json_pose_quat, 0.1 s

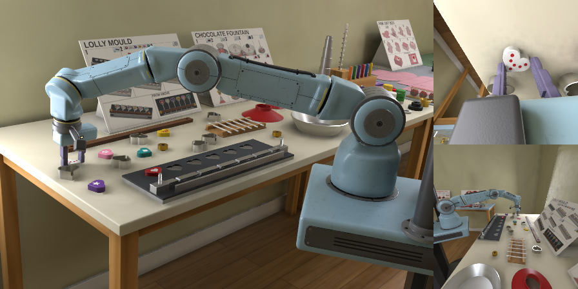R 786 91 800, 8 -4 -100, -47 -88 0, 38. Base. Camera 145 1149 1303, 22 -91 -34, -96 -26 7
{"arm": {"position": [0.786, 0.091, 0.800], "rotation": [0.012, 0.969, -0.242, 0.043], "gripper": 0.038}, "base": [0.000, 0.000, 0.000]}

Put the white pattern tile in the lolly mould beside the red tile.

{"arm": {"position": [0.786, 0.091, 0.805], "gripper": 0.030}}
